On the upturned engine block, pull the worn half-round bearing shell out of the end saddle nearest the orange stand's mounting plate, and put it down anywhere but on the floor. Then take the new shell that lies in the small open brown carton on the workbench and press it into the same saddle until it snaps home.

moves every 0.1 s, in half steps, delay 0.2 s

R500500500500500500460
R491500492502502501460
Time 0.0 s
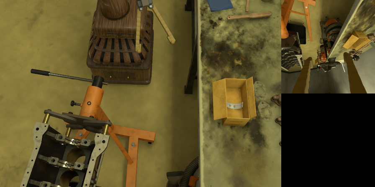C565 R501803449523560424597492523140

R477502482506506502460
R461504468512510503500
R446506458520514504500
R433506448523518501460
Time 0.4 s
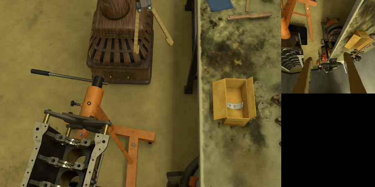C565 R497804445519564426598492519136

R426508440520522498460
R422508434513526495460
R418508432507528490460
R416506432501532487460
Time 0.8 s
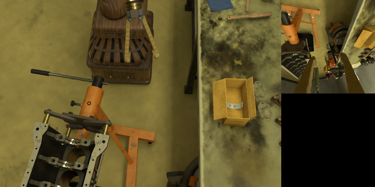C565 R481805432511574434599488502102

R418506432500534485460
R422506434498532484466
R423508437498532484500
R424508437496534483500
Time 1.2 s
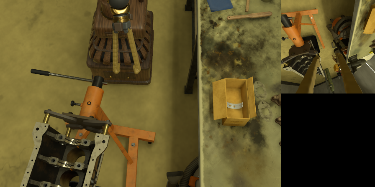C565 R463807418505575434595475480066

R426506440497532481500
R429506442497532481500
R431504442497532481500
R431506442497530481500
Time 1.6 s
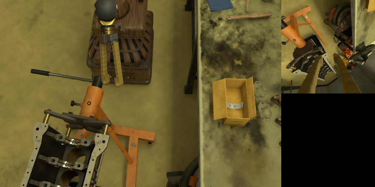C565 R447809404501574432583462459050

R431504442497530481500
R434508446499530482500
R435506448503530482500
R439510450512528483500
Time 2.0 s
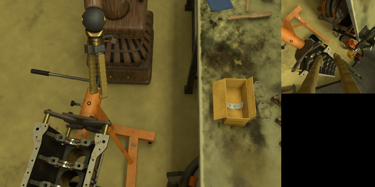C565 R433810392497574432565450442050

R442510453517526486500
R443514454519526486500
R445516455520526484500
R445520455520526484500
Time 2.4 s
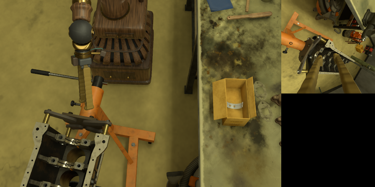C565 R419812381494582443545451425050

R444522457519526486500
R446528458520526489500
R446532458520526489500
R449540457522526490500
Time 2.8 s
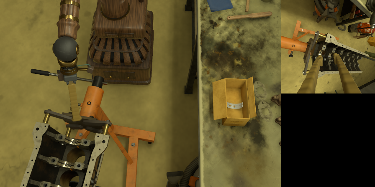C565 R407818372494590458523460411050

R450548459522526490500
R455558463522526490500
R459564468524526490500
R467576475525524493500
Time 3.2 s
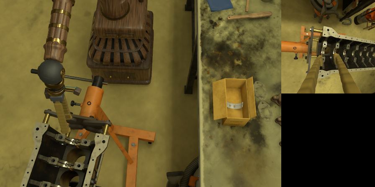C565 R397828363496597475502475403050

R476584481525522493500
R486586487522520494500
R493582495519516495500
R498566499512508497500
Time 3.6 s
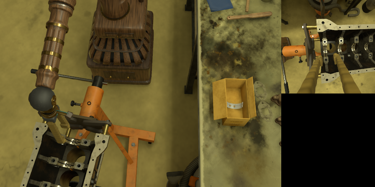C565 R391846358499600494484494401050

R500550500507502499500
R500528500502500501500
hold
hold
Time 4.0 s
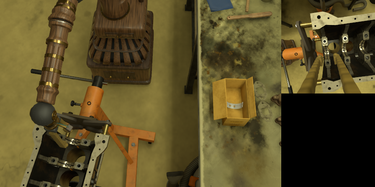C565 R390857358500600501480501402050

R500500500
hold
R504508502
R509520504
R515538506
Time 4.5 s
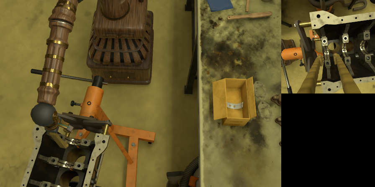C565 R390858358500600500480500402050

R519550506
R517558505
R510560502
R502556501
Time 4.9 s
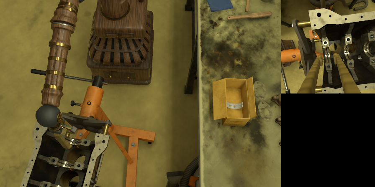C565 R394867359500600500480500402050

R500544500
R500536500
R500528500
R500518500
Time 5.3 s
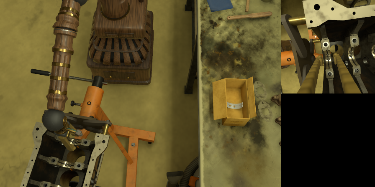C565 R395878360500600500480500402050

hold
hold
hold
hold
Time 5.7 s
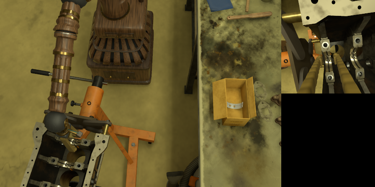C565 R395882360500600500480500402050

R499498502500500500460
R499498502500500500460
R500500500500500500460
hold
R500500500500500500460
R500498500500500500462
hold
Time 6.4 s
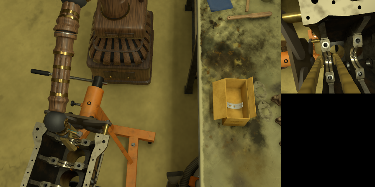C565 R395882360500600500480500402034

hold
hold
hold
hold
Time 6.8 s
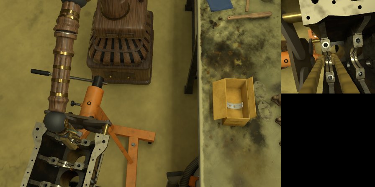C565 R395882360500600500480500402028

R498492499
R498486499
R498480499
R499472497
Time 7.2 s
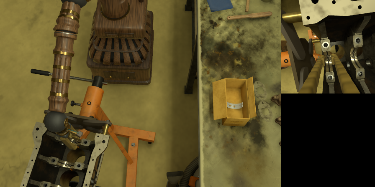C565 R395882360500600500480500402027

R499460497
R500450500
R501460503
R500452500
R500438500
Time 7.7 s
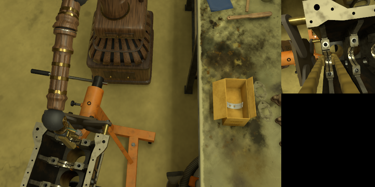C565 R395874360500600500480500402027

R500432500
R500442500
R500458500
R499478502
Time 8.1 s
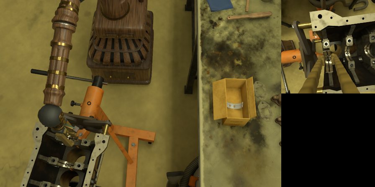C565 R395861360500600500480500402027

hold
hold
hold
R503480499496500500500
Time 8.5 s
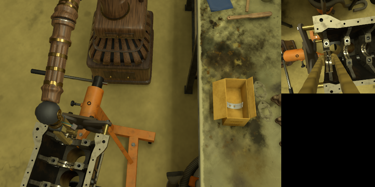C565 R395857360500600500480500402027

R506458501488500502500
R517436507481498503500
R529426513477498503500
R552426522471500503500
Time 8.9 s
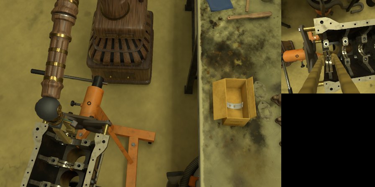C565 R396849360499600493481493402027

R571436532469500502500
R586450539467498501500
R593466542468496499500
R599480544467496497500
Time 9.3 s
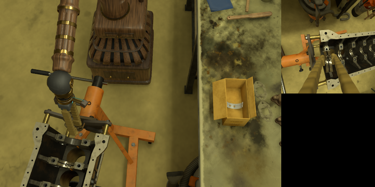C565 R411836366497595470482470406027

R599490544467498495500
R599494544468496493500
R600496545468494493500
R600496545471494492500
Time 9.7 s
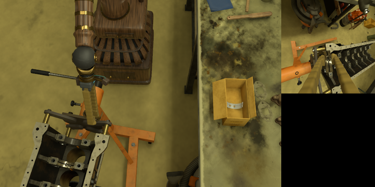C565 R433833376499584446483447417027

R600498547473496491500
R600498547485494489500
R600500545496494490500
R602498546502494490500
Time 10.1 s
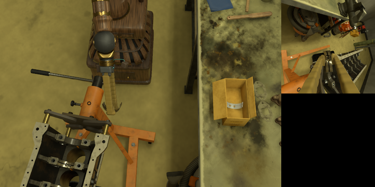C565 R455833386506572431482433428027

R604500546504492491500
R602498546504492491500
R602500546506494492500
R603500548506494492500
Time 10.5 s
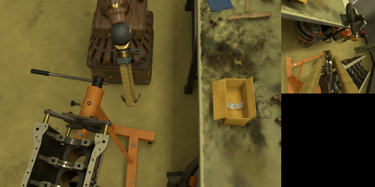C565 R477832396513572432481434427027

R604500546504492491500
R604500546504492491500
R604500546506492492500
R603500548506492492500
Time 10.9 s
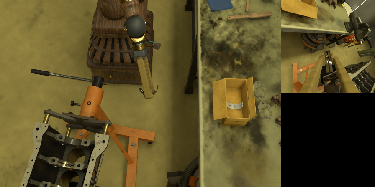C565 R499833407520573434480437425027

R603500548505492489500
R604500546505492489500
R604500546506492492500
R606500547509494493500
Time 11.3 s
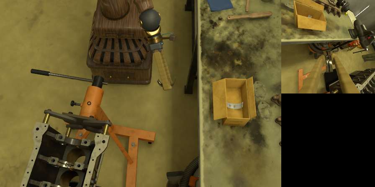C565 R521833417527573437480440422027

R606500547515494495500
R603500548523494501500
R603502548530494506500
R603502548533494510500
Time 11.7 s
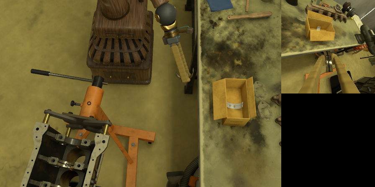C565 R543833428530578446482449416027

R603504550534494512500
R601510549533494514500
R600516547531496513500
R596526545531496515500
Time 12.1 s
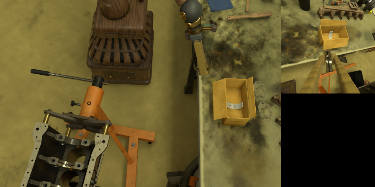C565 R565834439523591466489468406027

R592540545530496517500
R582558542529498519500
R570574534527498518500
R547582522523498516500
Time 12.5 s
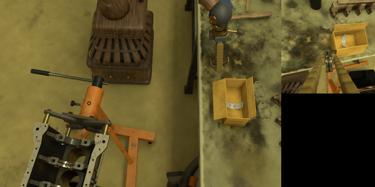C565 R585843449511599486493487401027

R527580514518500514500
R512564507509500508500
R504546502
R500524500501500498500
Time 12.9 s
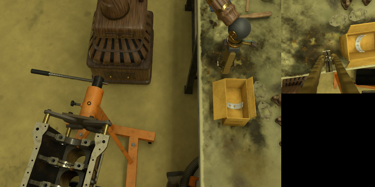C565 R592860452500600500494500400027

hold
hold
hold
R500514500
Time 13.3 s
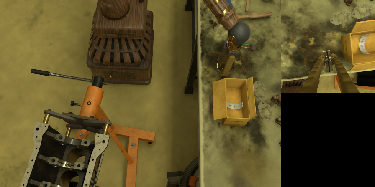C565 R592863452500600500494500400027

R500528500
R500534500
R500532500
R500526500
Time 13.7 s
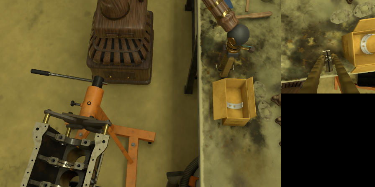C565 R592868452500600500494500400027

R500516500
R500506500
hold
hold
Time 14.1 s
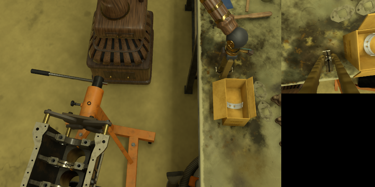C565 R592872452500600500494500400027

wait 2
R500504500
R500508500
R500510500
R500510500
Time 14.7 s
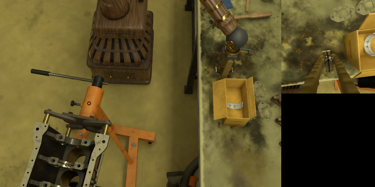C565 R592873452500600500494500400027

R500498500
hold
hold
hold
hold
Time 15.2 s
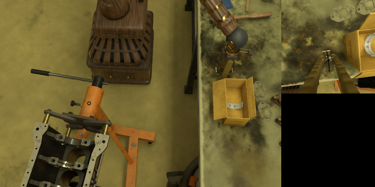C565 R592873452500600500494500400027

hold
R500500500500500500510
R500500500500500500506
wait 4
R499496502
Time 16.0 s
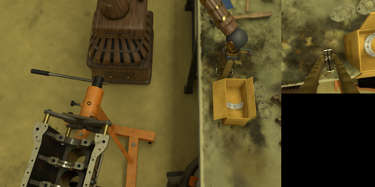C565 R592873452500600500494500400033

R499484502
R500466500
R498448499
R498436499
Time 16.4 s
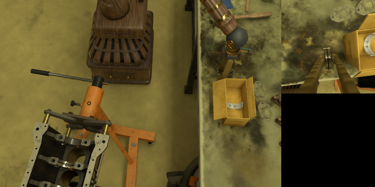C565 R592869452500600500494500400033

R501418498
R502406496499502502500
R505402483500504500500
R509410463502506501500
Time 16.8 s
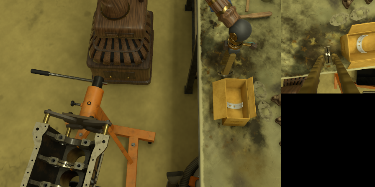C565 R592852452500600499494499400033

R516432437502506501500
R521458415500506500500
R522482403500508500500
R526496398500508500500
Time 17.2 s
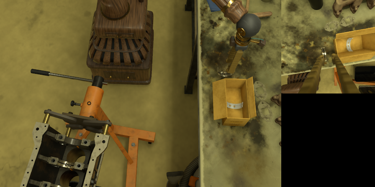C565 R596836439500600500489500401033

R525504395500506500500
R523506399498506499500
R521510409
R518512421497504501500
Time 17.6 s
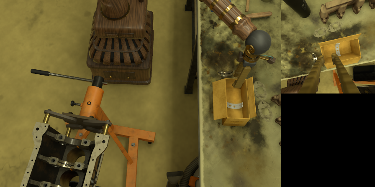C565 R601836417500600501484501401033

R514518441
R510520465498502499500
R505512483
hold
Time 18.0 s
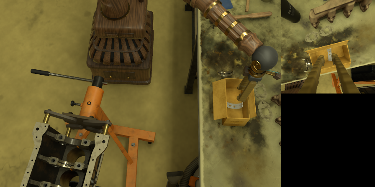C565 R604839404500600501482501402033

R500502500
hold
R500504500500500500512
R500518500
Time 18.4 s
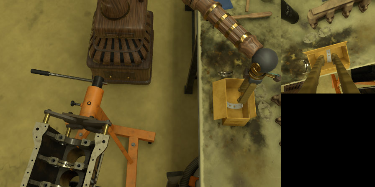C565 R604840404500600500482500402033

R500536500
R501556498
R501572498500502500500
R499584497
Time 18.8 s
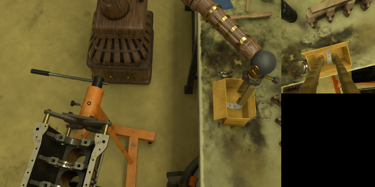C565 R604847404500600500482500402042

R499582497
R501568498
R501552498
R501540498
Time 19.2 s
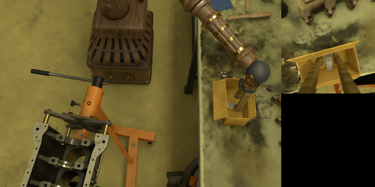C565 R604865403500600500481500402045

R501530498
R500516500
hold
hold
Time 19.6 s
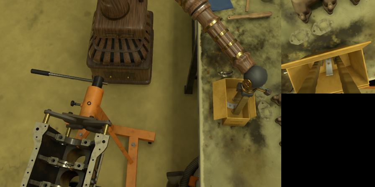C565 R604872403500600500481500402045

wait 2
R500500500500502500460
R500500500500502500460
R500500500500500500460
hold
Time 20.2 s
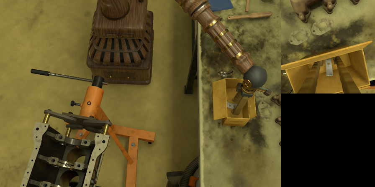C565 R604872403500600500480500402045

hold
R499498502500500500461
hold
hold
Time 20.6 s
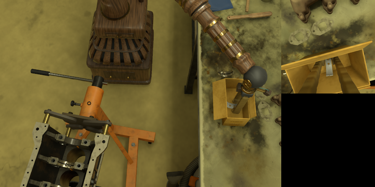C565 R604872403500600500480500402028

hold
hold
hold
hold
